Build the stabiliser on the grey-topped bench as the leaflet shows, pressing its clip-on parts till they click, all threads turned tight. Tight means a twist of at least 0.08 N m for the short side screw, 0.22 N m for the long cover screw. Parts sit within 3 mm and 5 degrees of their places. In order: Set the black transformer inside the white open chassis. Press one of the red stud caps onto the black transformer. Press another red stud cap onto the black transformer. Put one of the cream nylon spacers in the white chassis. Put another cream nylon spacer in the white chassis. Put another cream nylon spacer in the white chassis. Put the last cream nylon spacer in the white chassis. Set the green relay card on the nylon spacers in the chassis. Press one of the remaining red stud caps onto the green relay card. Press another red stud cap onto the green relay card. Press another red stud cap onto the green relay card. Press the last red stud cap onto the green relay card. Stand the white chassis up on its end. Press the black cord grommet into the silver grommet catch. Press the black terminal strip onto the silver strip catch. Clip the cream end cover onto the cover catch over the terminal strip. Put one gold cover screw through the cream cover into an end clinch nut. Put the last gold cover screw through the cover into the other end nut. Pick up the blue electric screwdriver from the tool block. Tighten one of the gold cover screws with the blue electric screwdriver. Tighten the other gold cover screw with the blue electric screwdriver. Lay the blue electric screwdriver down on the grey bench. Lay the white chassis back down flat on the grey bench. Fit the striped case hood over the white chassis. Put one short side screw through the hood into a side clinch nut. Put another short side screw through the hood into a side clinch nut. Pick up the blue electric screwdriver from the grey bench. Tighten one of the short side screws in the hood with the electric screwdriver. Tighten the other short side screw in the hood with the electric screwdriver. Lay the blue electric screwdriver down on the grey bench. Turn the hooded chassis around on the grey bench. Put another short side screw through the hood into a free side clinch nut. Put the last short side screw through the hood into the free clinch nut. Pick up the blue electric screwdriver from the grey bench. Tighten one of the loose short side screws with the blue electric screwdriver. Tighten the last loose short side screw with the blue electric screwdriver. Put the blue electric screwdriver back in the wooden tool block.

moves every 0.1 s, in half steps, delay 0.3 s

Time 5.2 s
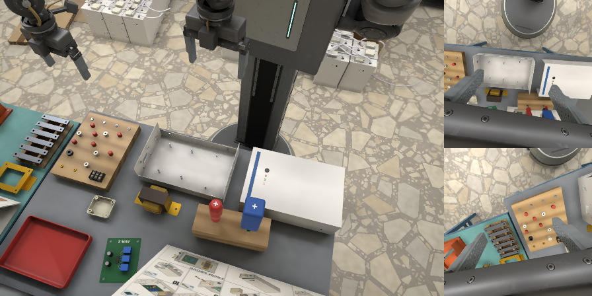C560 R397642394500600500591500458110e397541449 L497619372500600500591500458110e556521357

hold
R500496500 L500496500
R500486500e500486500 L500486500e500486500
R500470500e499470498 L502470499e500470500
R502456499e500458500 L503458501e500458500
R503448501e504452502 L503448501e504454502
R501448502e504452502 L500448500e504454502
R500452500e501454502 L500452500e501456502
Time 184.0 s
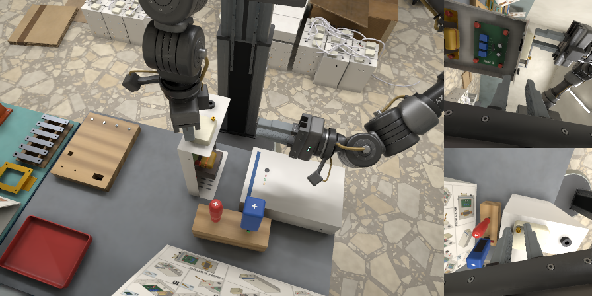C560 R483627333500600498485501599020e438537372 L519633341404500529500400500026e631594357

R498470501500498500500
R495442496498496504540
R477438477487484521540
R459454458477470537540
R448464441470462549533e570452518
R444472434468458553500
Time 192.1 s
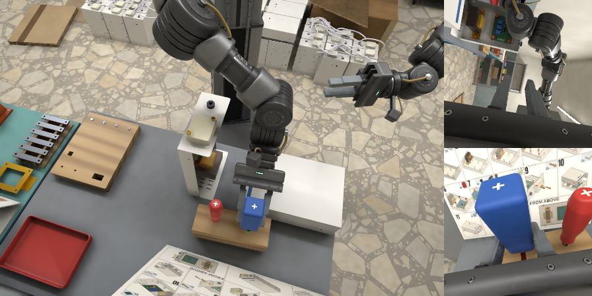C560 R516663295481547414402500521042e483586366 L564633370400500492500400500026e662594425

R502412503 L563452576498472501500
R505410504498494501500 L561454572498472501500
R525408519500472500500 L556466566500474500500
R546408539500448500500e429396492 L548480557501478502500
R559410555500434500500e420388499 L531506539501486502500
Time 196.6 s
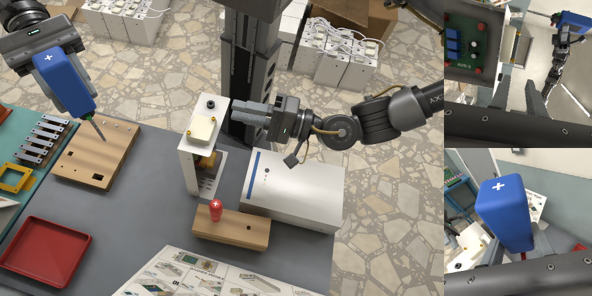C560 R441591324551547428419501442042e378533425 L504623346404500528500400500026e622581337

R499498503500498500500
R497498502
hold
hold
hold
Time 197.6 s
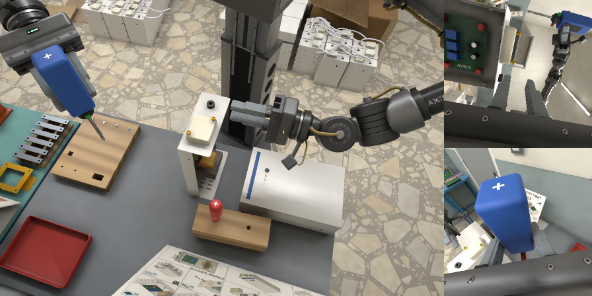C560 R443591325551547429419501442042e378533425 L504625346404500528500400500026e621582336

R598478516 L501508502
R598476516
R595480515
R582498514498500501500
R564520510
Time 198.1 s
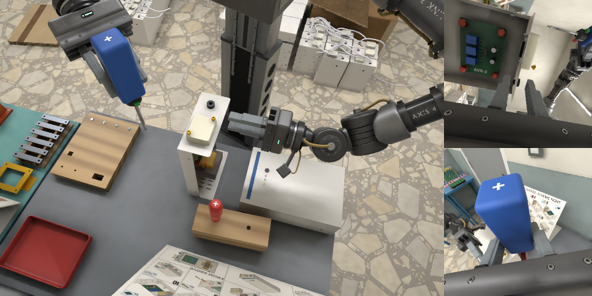C560 R466586328551548429419501442042e389525418 L504633346404500528500400500026e617587334

R535534505e526514470
R509538503e508520480
R497524502
hold
hold
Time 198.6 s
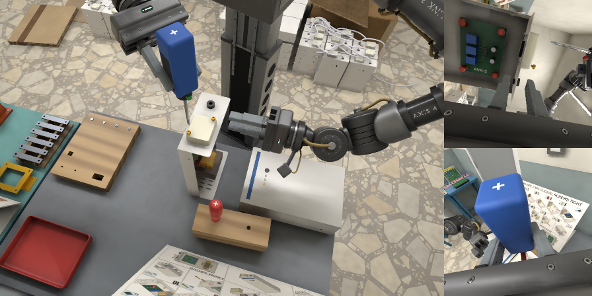C560 R485588331551548428419500442042e402523409 L504633346404500528500400500026e617586334

R501498502
hold
hold
L477500508500502500500
L455500516
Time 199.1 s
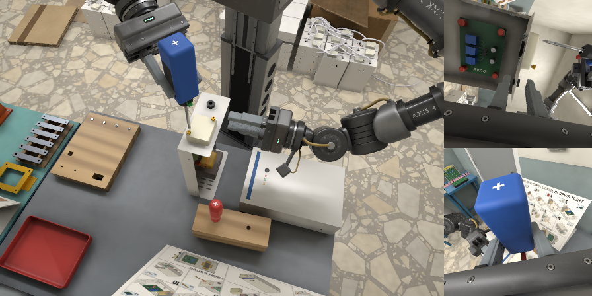C560 R485591331551547428419500442042e401525408 L504633346404500528500400500026e617586334

L446500517
L455500516500500500474
L473498511
L491498504
hold
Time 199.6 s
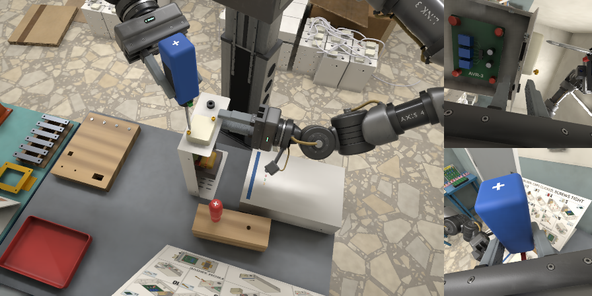C560 R485591331551547428419500442042e401525408 L497633348404500529500400500026e612590331

hold
hold
hold
hold
hold
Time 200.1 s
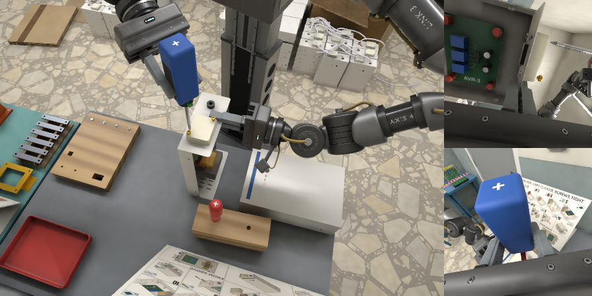C560 R485591331551547428419500442042e401525408 L493633349404500529500400500003e610592329

R498504501
R496510501
R496512501
R498508501
R499510503
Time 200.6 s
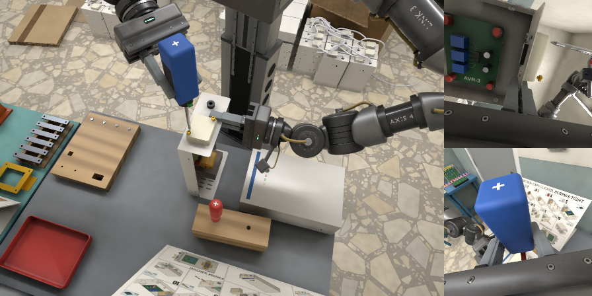C560 R485591331551548428419500442042e401525407 L493633349404500529500400500003e610592329

R501512502499500498500
hold
R502512499
hold
hold
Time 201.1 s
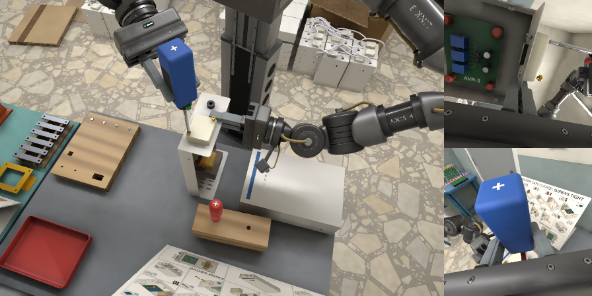C560 R484593331551547428418500442042e400527407 L493633349404500529500400500003e610592329

hold
R502512499
hold
R502512499
hold
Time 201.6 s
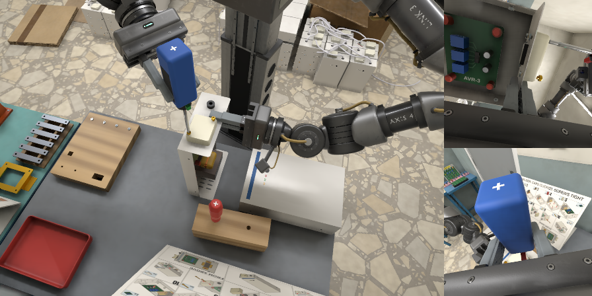C560 R484594331551547428419500442042e400528407 L493633349404500529500400500003e610592329

R502512499
hold
hold
R503512498
hold
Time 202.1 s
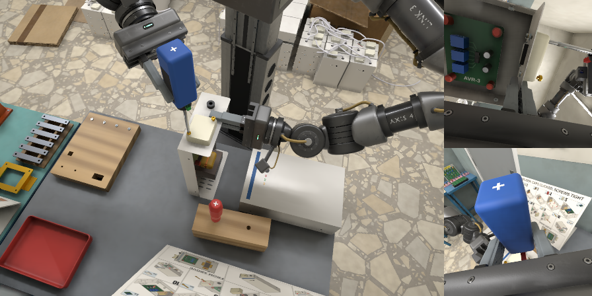C560 R484594331551547428419500442042e400528407 L493633349404500529500400500003e610592329

hold
R502512499
hold
hold
hold
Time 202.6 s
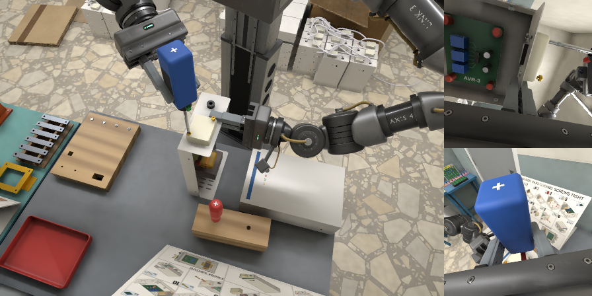C560 R484594331551547428419500442042e400528407 L493633349404500529500400500003e610592329

R503512501
hold
hold
hold
R503512498
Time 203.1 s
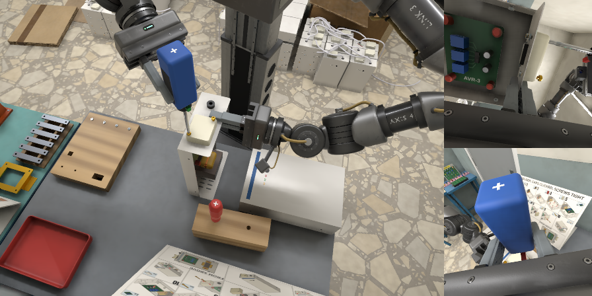C560 R484594331551547428418500442042e400528407 L493633349404500529500400500003e610592329

hold
hold
hold
hold
R502512499
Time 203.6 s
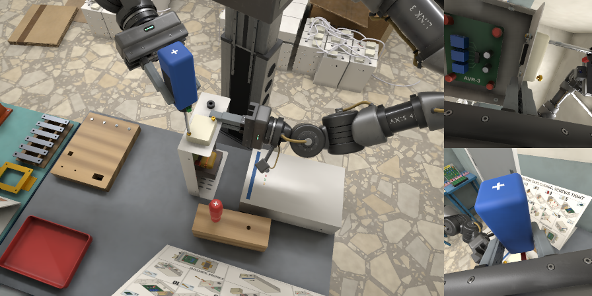C560 R484595331551547428419500442042e400529406 L493633349404500529500400500003e610592329

hold
hold
hold
hold
R502514499
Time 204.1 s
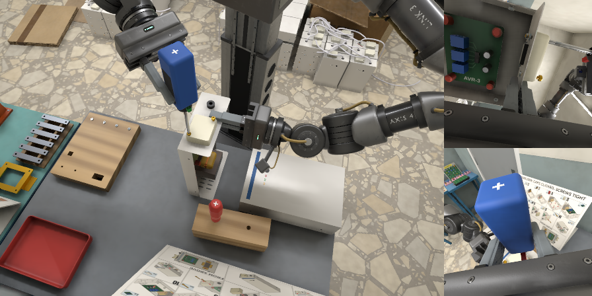C560 R484595331553547429420500440042e399529406 L493633349404500529500400500003e610592329

hold
hold
R502506499
R502500499
R502498499
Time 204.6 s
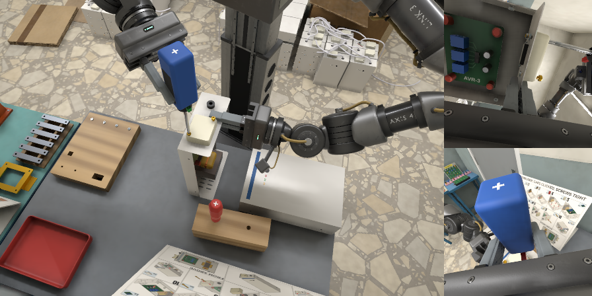C560 R484595331553547429420500440042e399529406 L493633349404500529500400500003e610592329

R500496500
R500494500499500498500
R500492500499496498500
R501490502499492498500
R501490502499490498500
